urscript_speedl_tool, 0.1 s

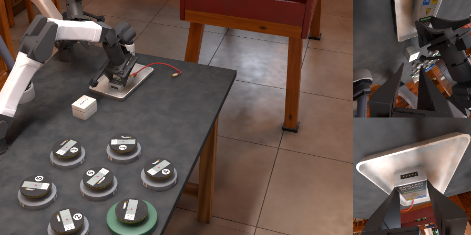R -212 1080 1700, 15 88 44, -88 -8 46, 56. L -313 958 1768, 18 69 -70, 68 -61 -42, 33. Camera 1115, 0 59 81, 100 -1 0

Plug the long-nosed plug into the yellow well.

speedl(in_tool([-0.019, -0.009, 0.012, 0.03, -0.10, -0.03]), a=5) # right
rq_move(100) # right
speedl(in_tool([0.000, 0.000, 0.000, 0.00, 0.00, 0.00]), a=5) # left
rq_move(141) # left
